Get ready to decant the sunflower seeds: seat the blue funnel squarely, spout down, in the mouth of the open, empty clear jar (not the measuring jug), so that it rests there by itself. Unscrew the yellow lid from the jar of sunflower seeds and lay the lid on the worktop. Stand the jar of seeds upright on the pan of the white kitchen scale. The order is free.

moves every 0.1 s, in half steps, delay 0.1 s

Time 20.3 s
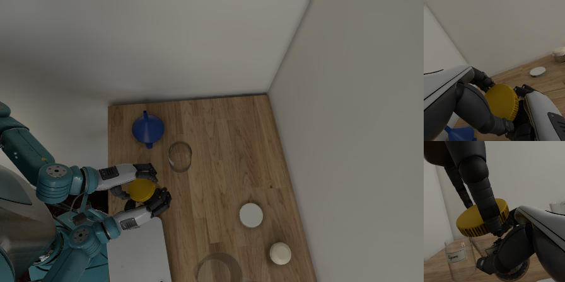C564 R479720310539539583588459478057t516512624i521582625m504585625e416687213 L471704307541591496422533447068t515494624i521411626m503411625e375679342

R497510473501486508500 L481466525502496509500e511476539
R491504458501478514500 L476476544503494519500e512470545
R485496448503474517500 L471498560501490529500e513462551
R482490442503470519500 L472524566500488531500t503460493i499524499m502515498e511458553
R482490442502470521500 L472546566500488531500e501472539
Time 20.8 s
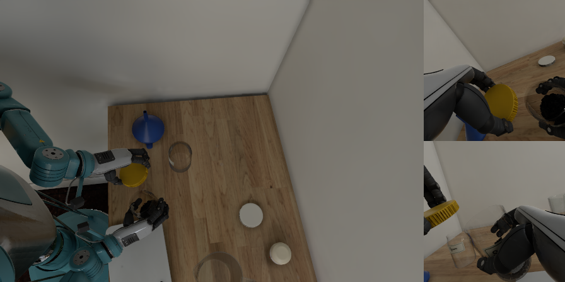C564 R476721300520541589595469493056t515512624i521582624m504584625e422680201 L465700318528596499421522443068t514494624i521411626m503411625e377673351

R484492444502470521500 L477566559501490527500e490496519
R484496444501472518500 L481578549502490523500e487510506
R482500444501472518500 L483588540501492518500e486516497
R484504444502472521500 L483590536501494516500t504460493i498524498e487516494
R484512444502472521500 L486592532501494514500e490516488
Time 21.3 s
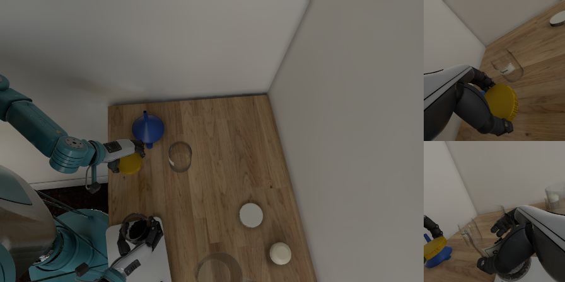C564 R470720283484541590597489522056t515512624i521582624m504584625e450654185 L458723333504600501424504435068t514494624i522411626m504411625e374672356

R483518448501472518500 L489588526500496512500e490522478
R488536463502480513500 L493578515499498508500
R493550480501490508500 L497564508
R497544493 L498546502
R500532498 L498532500t504460493
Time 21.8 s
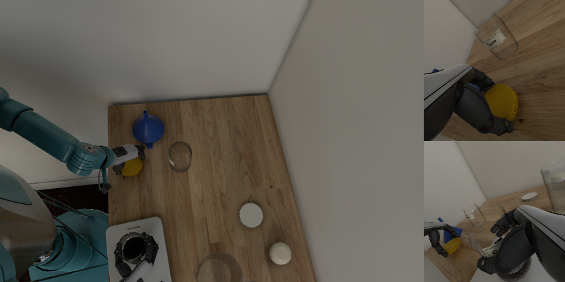C564 R466728274467537587593499536056t515512624i521582624m504584625e460651188 L456741337498600501425499434068t515494624i521410626m504411625e373676351

R500516500 L500516500
hold
R500504500
hold
Rt502530494i499482498m500490498 Lt503468495i499520499m500512498
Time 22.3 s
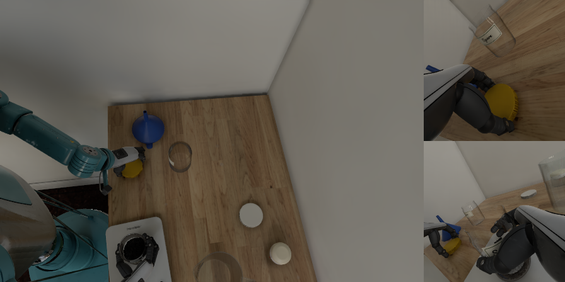C564 R467731274467537587593499536056t516512624i521582624m504584625e459654189 L456744337499600501425500434068t516494625i521411626m504411625e373678350

Rt500511499i500493500m500496500 Lt501488500i500507500m500505500
Rt499500500i500500501m500501500 Lt500501500i500499500m500499500
Rt500499500i500501500 Lt499501500i500499500
Rt500499500i500501500m500502500 Lt499501500i500498500m501498500
Rt500499500i500501500m500502500 Lt500501500i500498500m500497500
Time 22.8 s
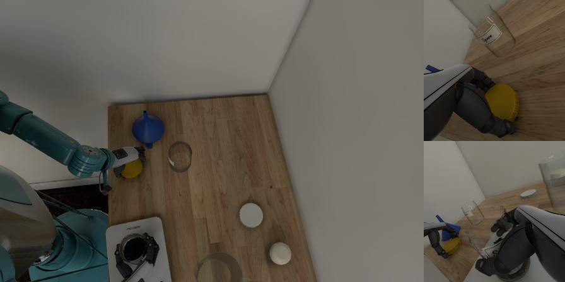C564 R467731274467538587593499536061t517509624i522585625m504586625e459654189 L456744337498600501425500434073t516497624i521409626m504410625e373678350

Rt499495500i500504500m500505500 Lt500504499i500495500m500494500
Rt499489500i499510500m500510500 Lt500510499i499492500m500488500
Rt499485500i499514500m500512500 Lt499507500m500488500
Rt499491500i500509500m500508500 Li500496500m501490500
Ri500503500m500502500 Lt500499501i501500500
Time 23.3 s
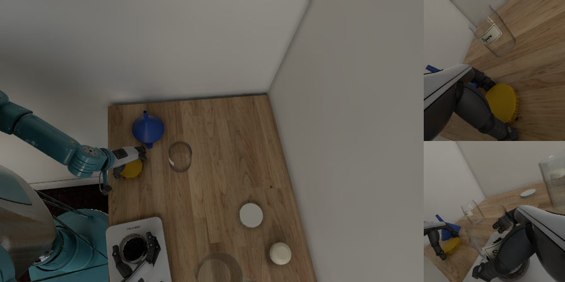C564 R466731274467538587593499536086t516496624i521598625m504598625e459655189 L456744337498600501425500434091t515506624i521400626m504398625e373678350

Rt500501500i500499500m500499500 Li500502500
Li500503500
Lt500499500m500501500
Lm500502500
Lm499503500
Lm499503500
Lm499503500
Lm500503501
hold
Lm500503501
Lm500503500
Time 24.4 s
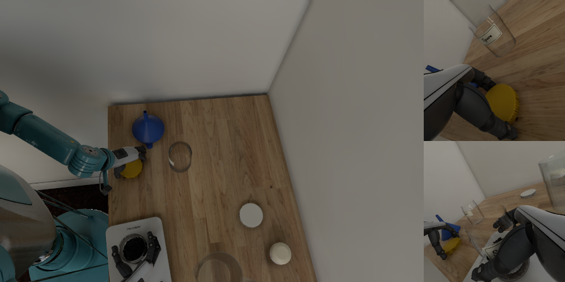C564 R466731274467538587593499536087t515496624i521598625m504598625e459655189 L456744337499600501425500434087t515504625i521403626m504400625e373678350

hold
Lm501502500
hold
R500498500 L500500500
R500478498t500496500i500504500m500504500 L500482498
R501452492 L500458498
R504430491m500503500e536432490 L500434500498498498500
R503420494502500498500e556422504 L502418500497494493500m500501500
R492422519505502497500e560440519 L502412500494492489500e498482532
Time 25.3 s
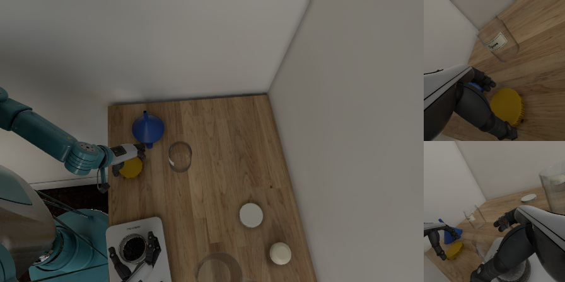C564 R467722273467538586593499536094t515492624i521602625m504601625e463646187 L456736336499600500425500433086t515504625i521403626m505401626e372676352

R483432546507504493500e544474524 L502410498491488484500t500499500i500501500m499502500e501472539
R475452571508508489500e510518512 L502410498489486482500t500493500i500506500m499507500e501474537
R468468586509510485500t500505501i500496501m500498500e475558502 L503410496487486481500t500489500i500510500m500512500e497482526
R465476593511510486500t500510500i500491500m500492500e448586497 L501412496486486479500t500489500i500510500m500512500e495492517
R466480595510510488500t500514500i500487500m500488500 L503416496486484477500t500490500i500510500m500512500e494496511
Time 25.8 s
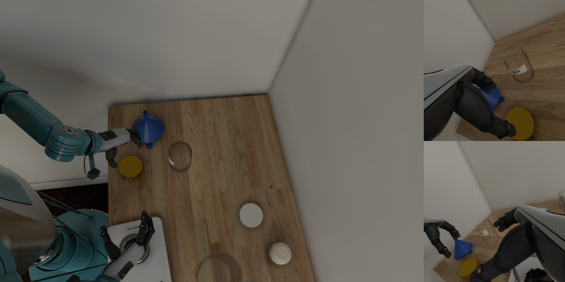C564 R462707287475536590595490531093t515493624i521601625m504601625e470643191 L457712336515599493433504425074t516497625i521409626m504408626e372671361

R472486599510510490500t500511500i500489500m500488500 L502424498486484477500t500490500i500510500m500512500
R478492600509512494500t500512500i500489500m500488500 L505430497486484477500t500490500i500510500m500512500
R488504601509514498500t500513500i500488500m500488500 L503436496486482477500t500491500i500511500m500513500
R495512603508514501500t500512500i500489500m500488500 L503440494486482477500t500491500i500512500m500506500
R504522602505516505500t500510500i500488500m500488500 L503444494486484477500t500491500i500507500m500505500e501502496
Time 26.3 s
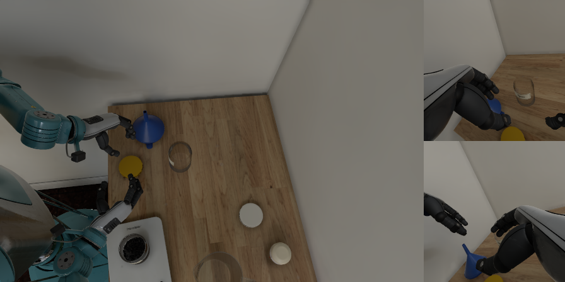C564 R456703313488529595596480518055t515512624i521582625m504583625e449672197 L458691334537591484447507415041t516483625i521424626m504428626e370671362

R510530599504516509500t500499500i500499500m500499500 L503446496486484477500t500496500i500504500
R517538597506518513500t500506499i500495499m500498499 L503448496486484475500i500502499m500501499
R522542591505518517500t500501500i500497500m500496500 L503450494486484475500t500498500m500501500
R524542590505518517500t500504500m500495500 L503452494486484477500e509496498
R525540588503518517500t500499500i500501500m500499500e483530603 L503454494488484479500e513484508
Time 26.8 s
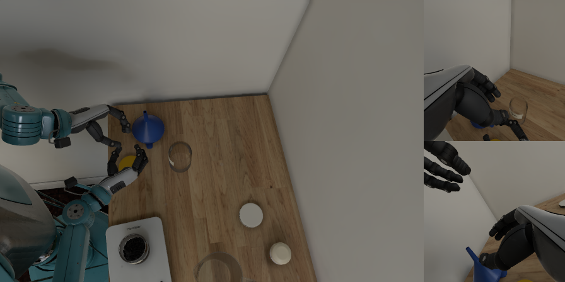C564 R460712342502522598600490500035t515521624i521571625m504572625e434694228 L460674333561576480464504407027t516475625i521433625m504432625e371672360

R521534573501514514500t500508499i500495499m500499499e500518587 L503462496489488482500e513482508
R515526554502510511500t500501500i500499500m500499500e510508567 L503472496492490486500e509486506
R507516528501506506500t500503500i500497500e509504538 L502484498495494493500
R502506509t501509498i500494499m500496500
R500502500t500499500i500501500m500499500 L500500500
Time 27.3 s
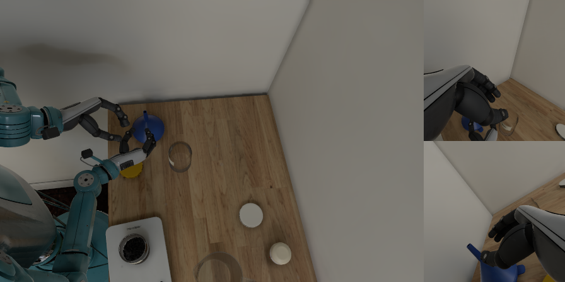C564 R465719357510520598600500490029t515525624i521568625m504570625e435697243 L461666332572567480473501404026t516474625i521433625m504433626e373670362

hold
R502500502
R505504519
R509508540m500501500
R509510552
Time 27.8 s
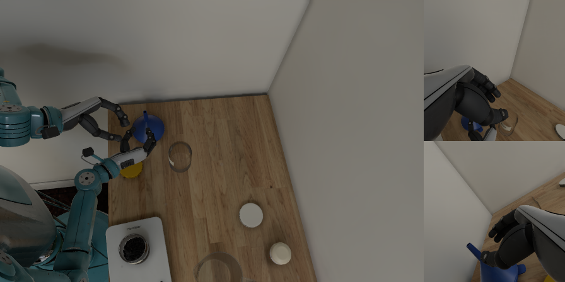C564 R465720360510520597600500490030t515524624i521569625m504569625e436697248 L461666332572567480473501404026t516474625i521433625m504433626e373670362

R507512552
R505510548
R505508542498502500500
R504504525
R501502508500500500500
